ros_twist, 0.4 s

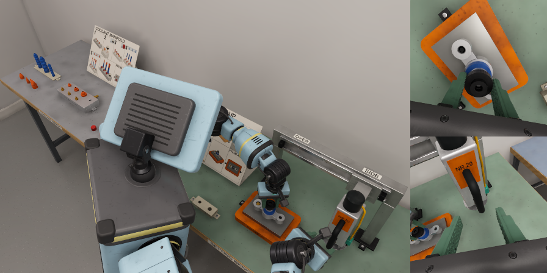R 466 -280 314, 75 21 -63, 28 -96 1, 56. L 467 2 116, -1 0 -100, -96 29 1, 41. Base. Camera 13 -618 1248, 21 67 -71, 94 -33 -3

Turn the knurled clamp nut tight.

right_twist: {linear: {x: 0.000, y: 0.000, z: 0.000}, angular: {x: 0.00, y: 0.00, z: 0.00}}
right_gripper: {position: 0.056}
left_twist: {linear: {x: 0.000, y: 0.000, z: -0.001}, angular: {x: -0.02, y: -0.03, z: -2.05}}
left_gripper: {position: 0.034}
cmd_vel: {linear: {x: 0.000, y: 0.000}, angular: {z: 0.000}}
